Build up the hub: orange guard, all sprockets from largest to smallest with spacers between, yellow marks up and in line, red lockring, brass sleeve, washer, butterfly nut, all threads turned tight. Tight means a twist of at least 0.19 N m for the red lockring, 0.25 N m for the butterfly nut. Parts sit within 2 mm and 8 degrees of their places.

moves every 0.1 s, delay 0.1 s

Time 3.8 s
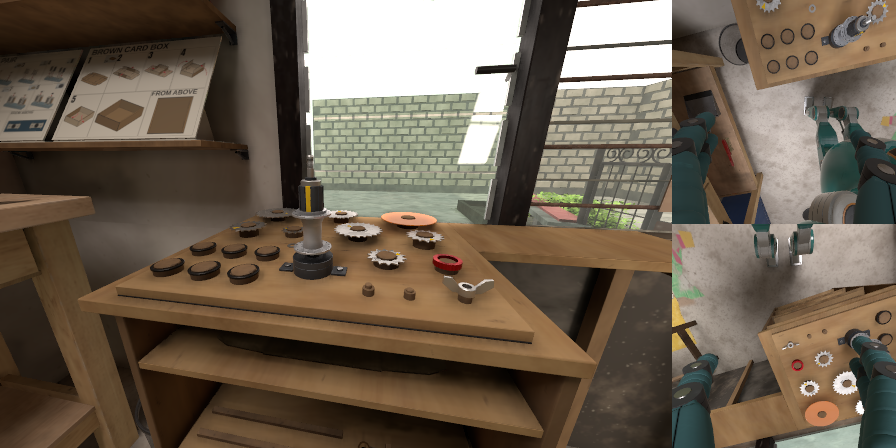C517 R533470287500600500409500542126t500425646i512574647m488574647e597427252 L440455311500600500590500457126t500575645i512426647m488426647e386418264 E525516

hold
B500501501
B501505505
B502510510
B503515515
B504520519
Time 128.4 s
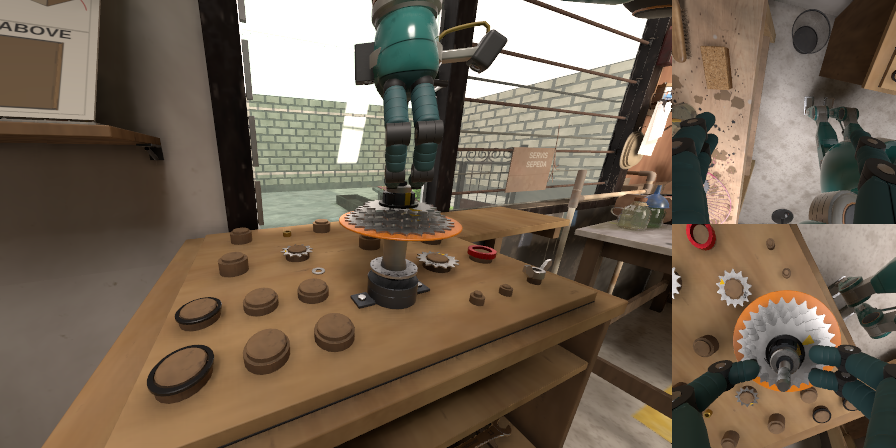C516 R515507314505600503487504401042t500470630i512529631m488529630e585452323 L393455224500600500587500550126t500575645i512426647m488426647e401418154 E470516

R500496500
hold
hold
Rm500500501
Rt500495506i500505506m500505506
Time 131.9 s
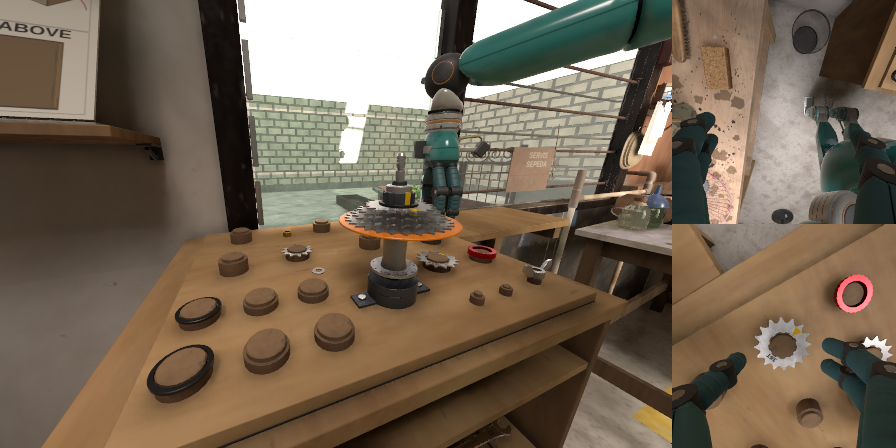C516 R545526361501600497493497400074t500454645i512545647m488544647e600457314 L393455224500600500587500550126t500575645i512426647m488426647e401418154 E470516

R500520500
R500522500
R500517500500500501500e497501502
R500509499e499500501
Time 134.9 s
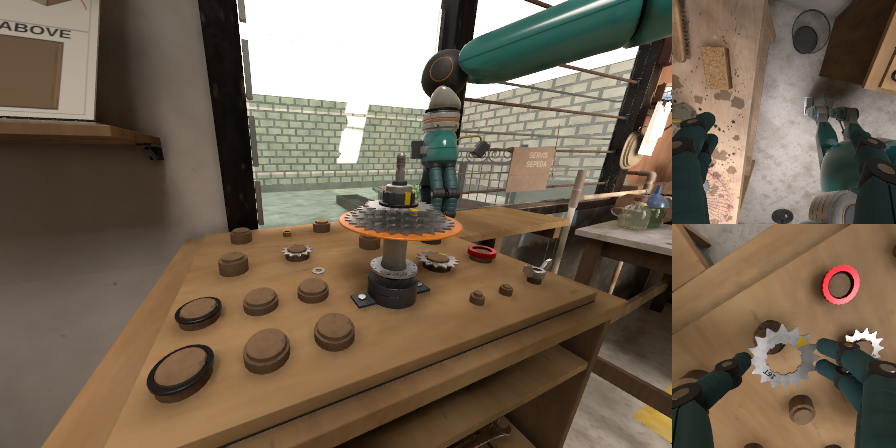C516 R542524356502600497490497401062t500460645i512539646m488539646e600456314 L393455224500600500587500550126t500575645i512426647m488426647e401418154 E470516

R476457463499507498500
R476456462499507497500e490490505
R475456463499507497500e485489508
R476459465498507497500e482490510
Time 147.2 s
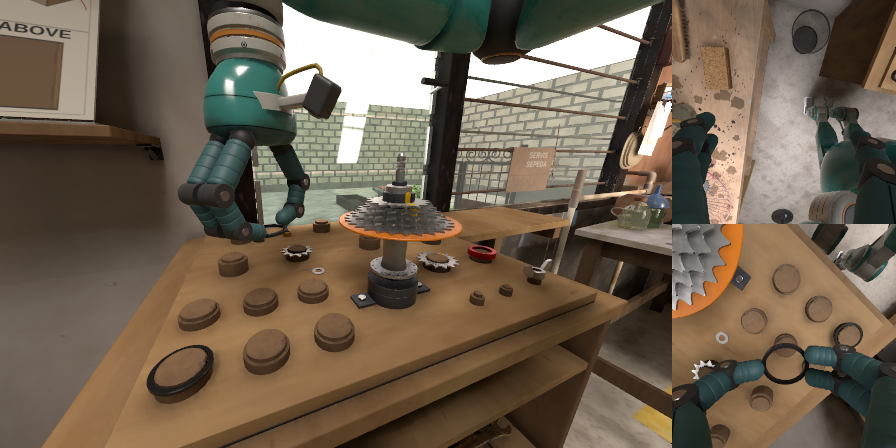C516 R483516307503600499456500410035t500474629i512525630m488526631e548461332 L393455224500600500587500550126t500575645i512426647m488426647e400418154 E470516

R553458512499500497500
R551460511499500497500
R547464510498500497500m500497499e546481482
R536475508e534486484
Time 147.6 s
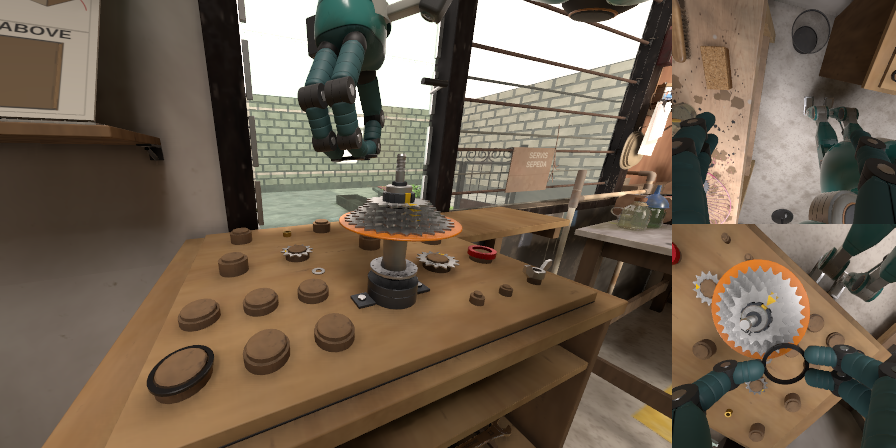C516 R505499312506600497456500410035t500474629i512525630m488526631e572451327 L393455224500600500587500550126t500575645i512426647m488426647e400418154 E470516

R525489506499500498500
R514510503499500498500
R506526502499500498500
R501530501
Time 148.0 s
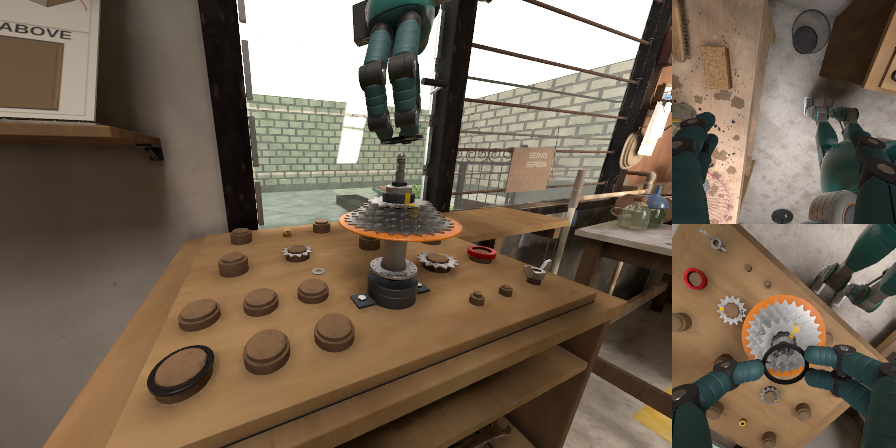C516 R515498314508600495456499410035t500474629i512525630m488526631e583448322 L393456224500600500587500550126t500575645i512426647m488426647e400418154 E470516

R500526500500499498500
R500515500
R500505499500500500500
hold
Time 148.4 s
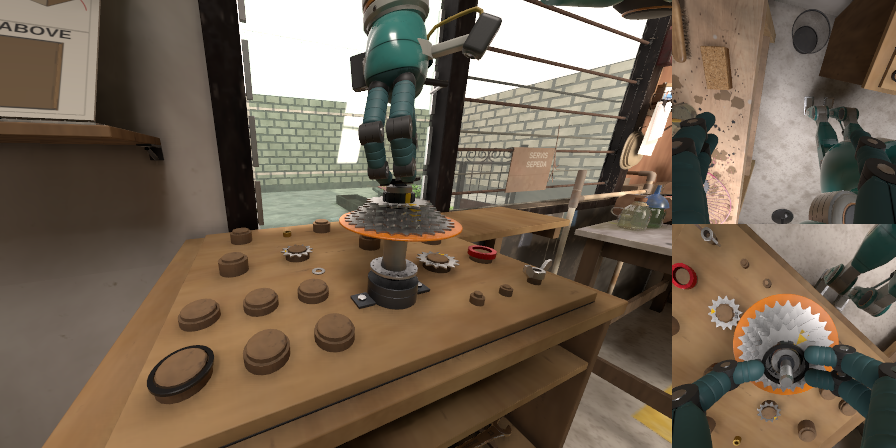C516 R515507314510599495457500410035t500474629i512525630m488526631e583452324 L393455224500600500587500550126t500575645i512426647m488426647e401418154 E470516

hold
hold
R499502501
R498504501
R499505500
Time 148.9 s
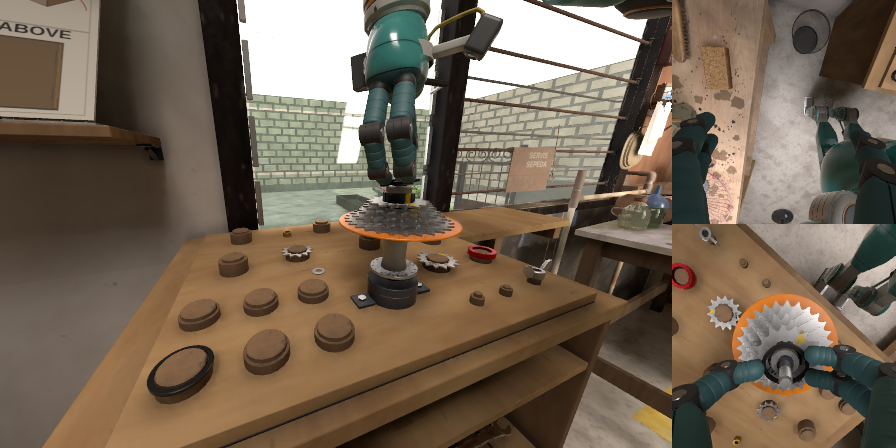C516 R515507314510599495456500410035t500474629i512525630m488526631e583453324 L393455224500600500587500550126t500575645i512426647m488426647e401418154 E470516

R500504500
hold
R500502500
R501501500
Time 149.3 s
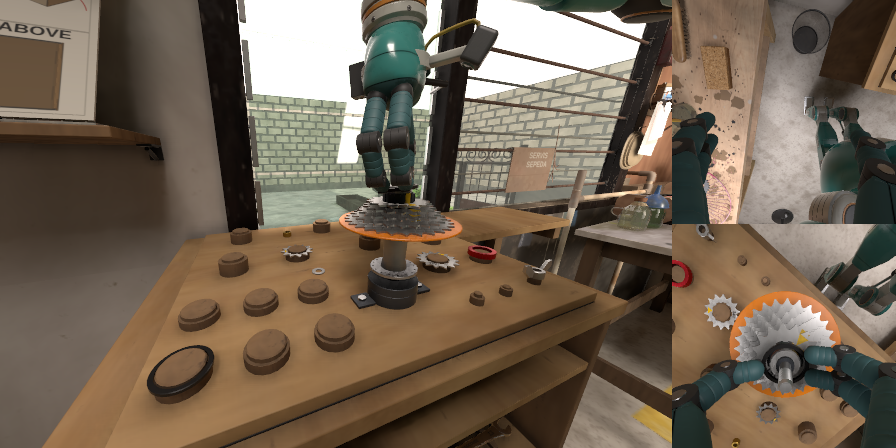C516 R515509314510599495456500410035t500474629i512525630m488526631e583453324 L393456224500600500587500550126t500575645i512426647m488426647e401418154 E470516

R502501499
R502501499501500503500
R501501499502500505500
R501501500503500506500
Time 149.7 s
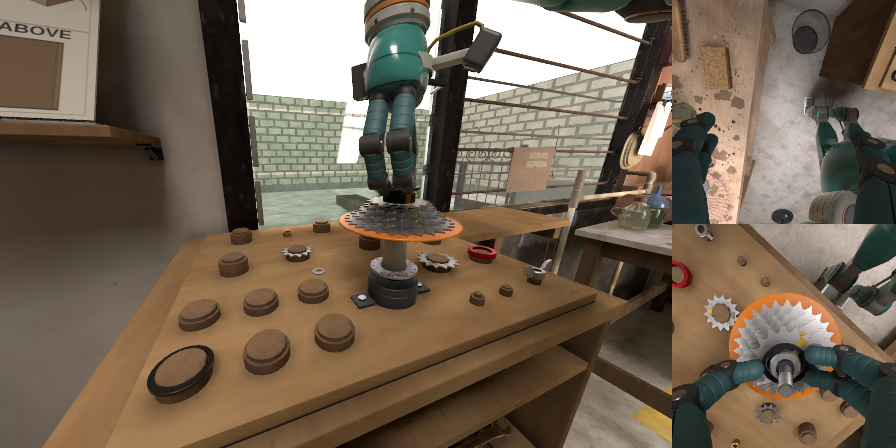C516 R515509314508600495456499410034t500474629i512525630m488526631e584453323 L393456224500600500587500550126t500575645i512426647m488426647e401418154 E470516

R500502500503500507500
R500502500503500506500
R500502500502500504500
R500503500501500503500
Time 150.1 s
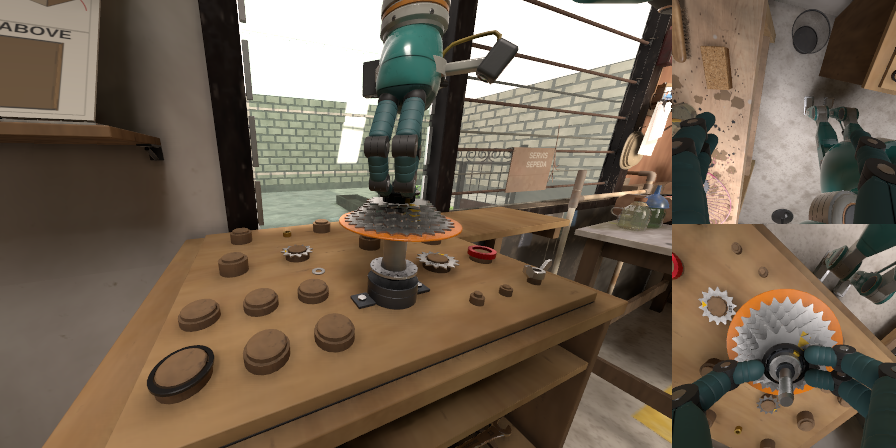C516 R515510314499600500456500410034t500474629i512525630m488526631e590453320 L393455224500600500587500550126t500575645i512426647m488426647e401418154 E470516

R500504500m500498499
R500503500t500501500i500499500m500499500
Rt500499500i500501500m500501500
Rt500498500i500502500m500502500
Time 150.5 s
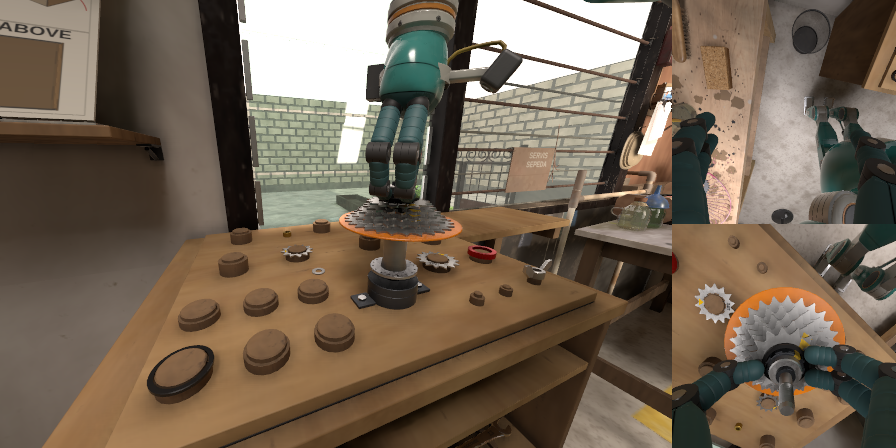C516 R515512314497600501456499410035t500474629i512525630m488526631e591453319 L393455224500600500587500550126t500575645i512426647m488426647e400418154 E470516

Rt500497500i500503500m500503500
Rt500497500
Ri500502500
hold
hold
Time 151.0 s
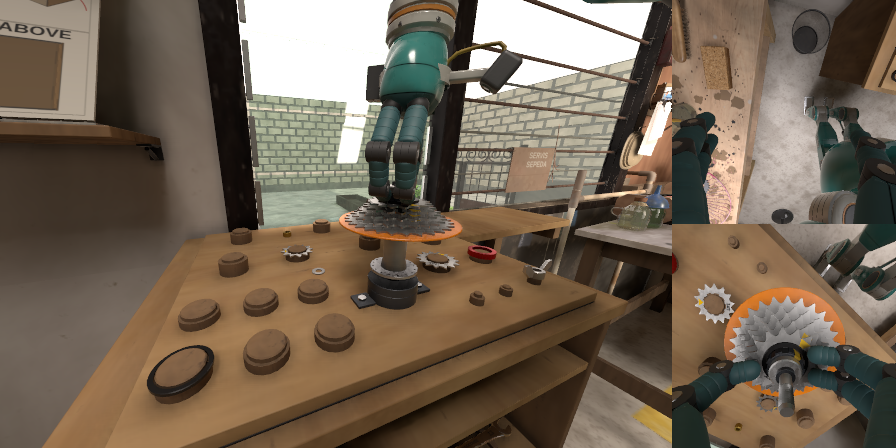C516 R515512314497600501456499410040t500471629i512528630m488528631e591453319 L393456224500600500587500550126t500575645i512426647m488426647e401418154 E470516

R500498500
R500496500
R500494500
R500494500
R499494500
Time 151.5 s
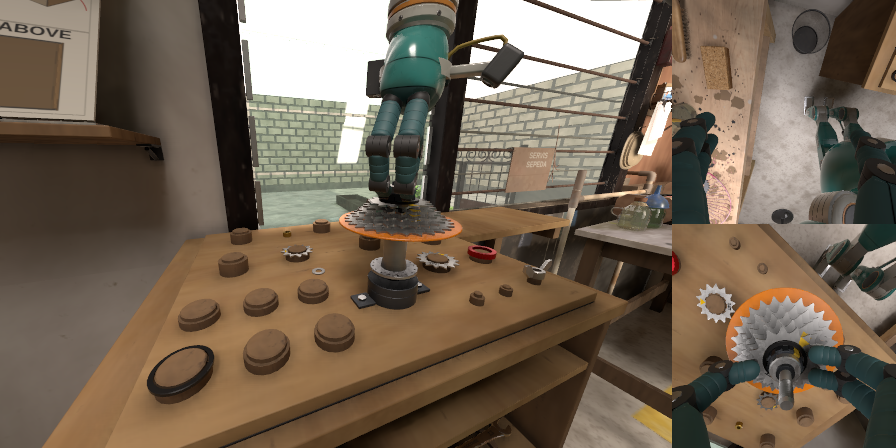C516 R515510314497600501456499410042t500470629i512529630m488529631e591452319 L393456224500600500587500550126t500575645i512426647m488426647e401418154 E470516

R499494500
R500494500
R500495500
R500496500
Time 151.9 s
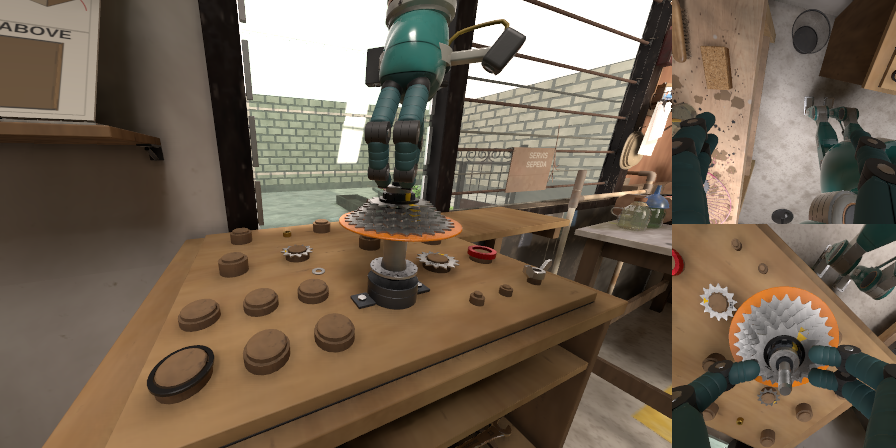C516 R515508314497600501456499410042t500470629i512529630m488529631e591452319 L393456224500600500587500550126t500575645i512426647m488426647e401418154 E470516

hold
hold
hold
R500496500
R500492500
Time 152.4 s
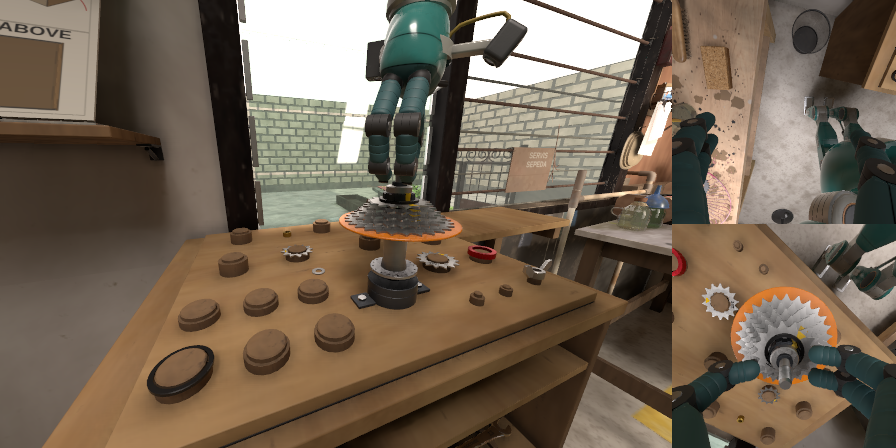C516 R515507314497600501456499410042t500470629i512529630m488529631e591451319 L393456224500600500587500550126t500575645i512426647m488426647e401418154 E470516

hold
hold
hold
Rt500498502i500502502m500502502
Rt500489510i500511510m500512510
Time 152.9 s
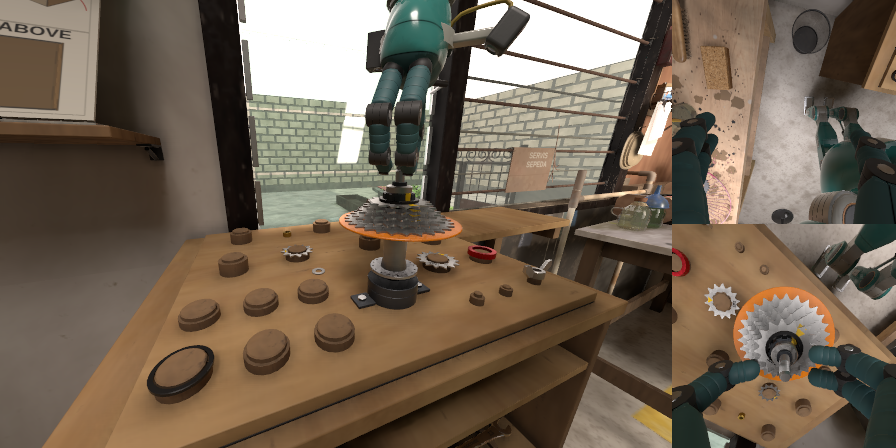C516 R515505314497600501456499410042t500470630i512529630m488529631e591451319 L393456224500600500587500550126t500575645i512426647m488426647e401418154 E470516

Rt500476516i500528516m500528516
Rt500464513i500533513m500533513
Rt500468506i500527506m500527506
Rt500480500
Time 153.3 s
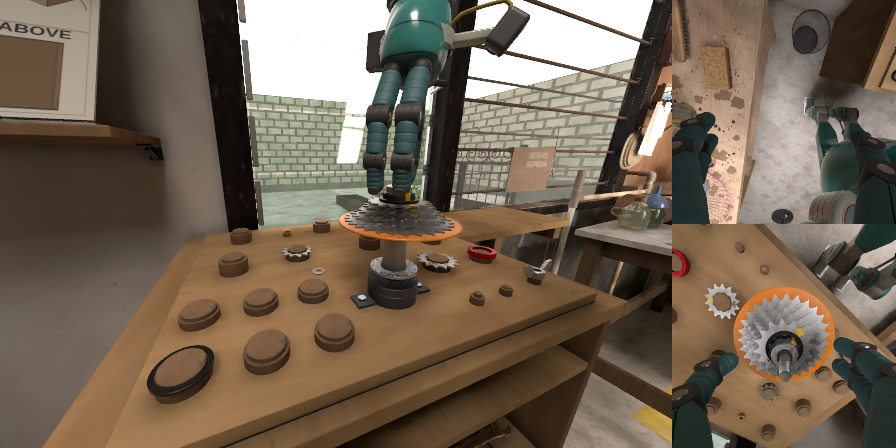C516 R515505314497600501456499410105t500439647i512561647m488561647e591451319 L393456224500600500587500550126t500575645i512426647m488426647e401418154 E470516

Rt500491498i500509499m500509499
Rt500497499i500506499
hold
R504499504500497499500t500509500i500490500m500492500
R511497510500492499500t500513500i500487500m500488500
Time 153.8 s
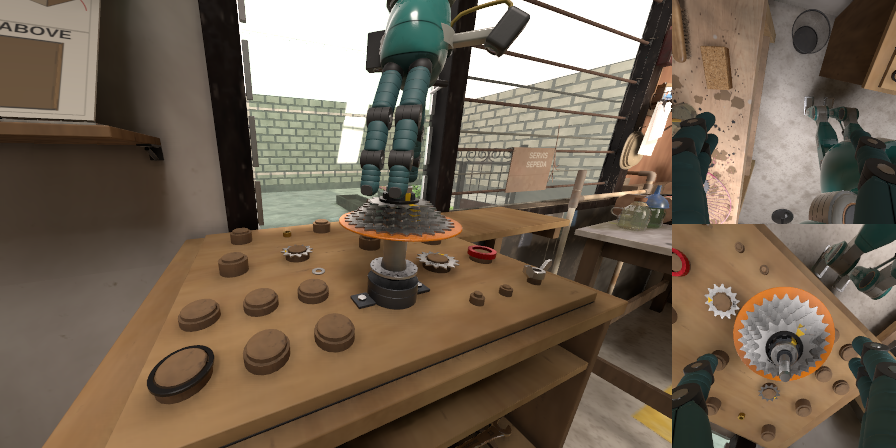C516 R515505314497600501456499410126t500425645i512574646m488573647e591451319 L393456224500600500587500550126t500575645i512426647m488426647e401418154 E470516

R522495519500484499500t500512500i500488500m500489500
R532493528500476499500t500508500i500489500m500490500
R536495532500472499500t500506500i500488500m500489500
R534500530500472499500t500506500i500488500m500489500
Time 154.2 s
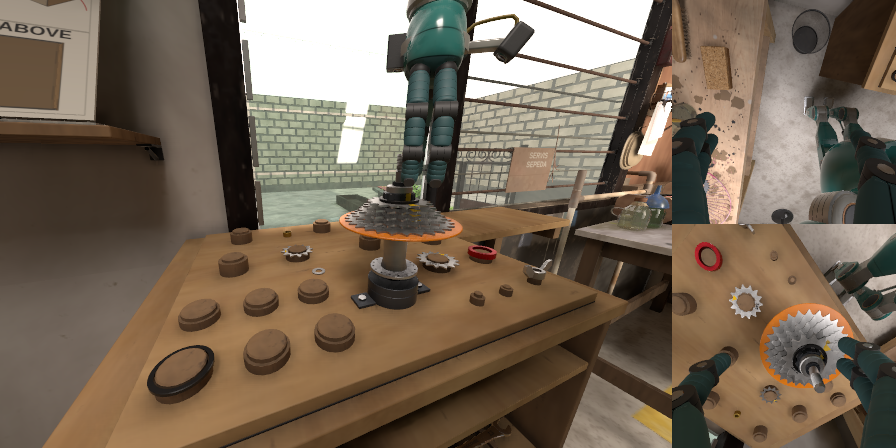C516 R522503319498600500473499404105t500438646i512560647m488561647e599449313 L393456224500600500587500550126t500575645i512426647m488426647e401418154 E470516

R526512524500472498500t500506500i500488500m500490500
R518527517500470498500t500507500i500495500m500489500
R510540509500469499500t500508500i500495500m500496500
R505548504500469499500t500509500i500496500m500496500
